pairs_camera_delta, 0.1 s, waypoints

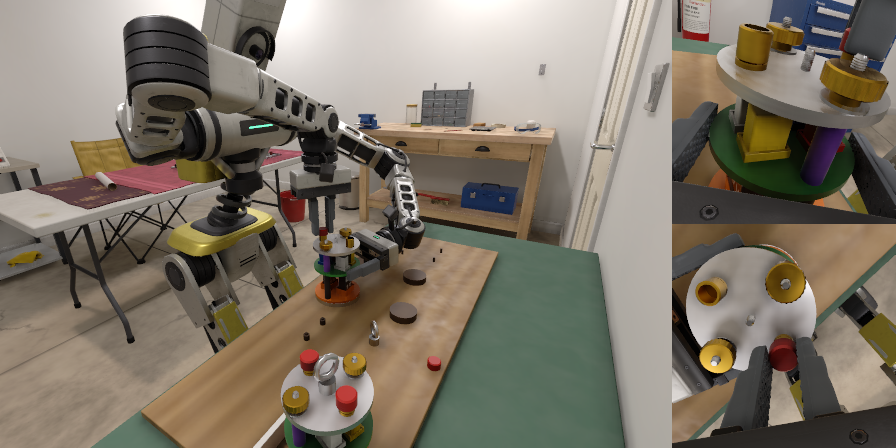R -28 7 708, 2 93 36, -92 16 -37, 20. L 4 83 719, -82 30 -48, -56 -29 78, 94. Base. Camera 424, -2 -93 -36

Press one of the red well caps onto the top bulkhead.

R: position x=+0 y=+2 z=+1 rotation rx=+0.2 ry=+0.1 rz=-0.2 grip=-20 | L: position x=+0 y=-1 z=+0 rotation rx=-0.2 ry=+0.5 rz=-0.3 grip=-10 | base forward=+0 left=+0 turn_left=+0.1
